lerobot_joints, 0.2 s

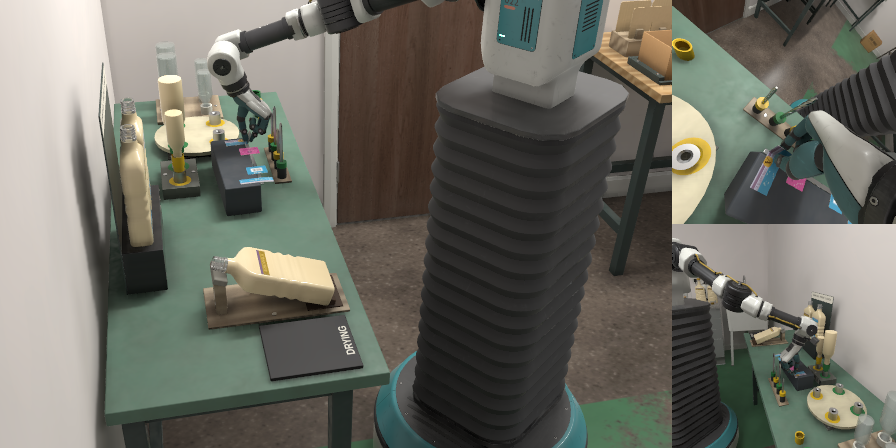R joints -2 66 38 -110 92 -16, 186 -664 89, 21 -13 -97, -82 52 -24, 0, tips 15 39 124, 17 53 125, 6 44 69, -10 40 61, -22 40 56. Torso joints 428. Base. Camera 1414 731 987, -63 -56 -53, -67 74 1
{"j1.pos": -2.3, "j2.pos": 66.0, "j3.pos": 38.4, "j4.pos": -110.1, "j5.pos": 91.7, "j6.pos": -16.2, "grip.pos": 0, "thumb_x.pos": 15.1, "thumb_y.pos": 39.4, "thumb_z.pos": 123.6, "index_x.pos": 16.6, "index_y.pos": 52.7, "index_z.pos": 124.6, "middle_x.pos": 6.3, "middle_y.pos": 43.6, "middle_z.pos": 69.3, "ring_x.pos": -9.7, "ring_y.pos": 40.4, "ring_z.pos": 61.3, "little_x.pos": -21.5, "little_y.pos": 39.9, "little_z.pos": 55.7, "t1.pos": 427.8, "forward.pos": 0.0, "left.pos": 0.0, "turn_left.pos": 0.0}

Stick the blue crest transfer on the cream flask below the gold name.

{"j1.pos": -2.1, "j2.pos": 66.3, "j3.pos": 38.4, "j4.pos": -110.0, "j5.pos": 92.0, "j6.pos": -16.3, "grip.pos": 0, "thumb_x.pos": 15.2, "thumb_y.pos": 41.9, "thumb_z.pos": 122.9, "index_x.pos": 16.5, "index_y.pos": 49.9, "index_z.pos": 123.6, "middle_x.pos": 6.3, "middle_y.pos": 43.6, "middle_z.pos": 67.1, "ring_x.pos": -9.8, "ring_y.pos": 40.6, "ring_z.pos": 60.0, "little_x.pos": -21.4, "little_y.pos": 40.1, "little_z.pos": 54.0, "t1.pos": 427.9, "forward.pos": 0.1, "left.pos": 0.1, "turn_left.pos": 0.0}
